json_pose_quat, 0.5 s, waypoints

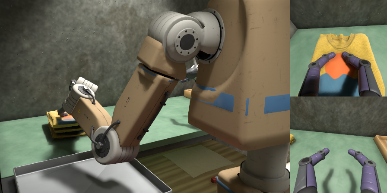R 513 -15 969, 87 21 -44, 23 -97 0, 50, tips 0 -33 146, 0 33 146. L 544 443 863, 82 10 -56, 13 -99 0, 16, tips 0 17 146, 0 -16 147. Base. Camera -462 561 1175, 89 -39 -24, -39 -92 1
{"right": {"position": [0.513, -0.015, 0.969], "rotation": [0.062, -0.842, -0.099, -0.527], "gripper": 0.050, "thumb": [0.000, -0.033, 0.146], "index": [0.000, 0.033, 0.146]}, "left": {"position": [0.544, 0.443, 0.863], "rotation": [0.030, -0.882, -0.056, -0.467], "gripper": 0.016, "thumb": [0.000, 0.017, 0.146], "index": [0.000, -0.016, 0.147]}, "base": [0.000, 0.000, 0.000]}

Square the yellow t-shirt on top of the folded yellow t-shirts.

{"left": {"position": [0.545, 0.443, 0.864], "gripper": 0.070, "thumb": [0.000, 0.044, 0.146], "index": [0.000, -0.051, 0.145]}}
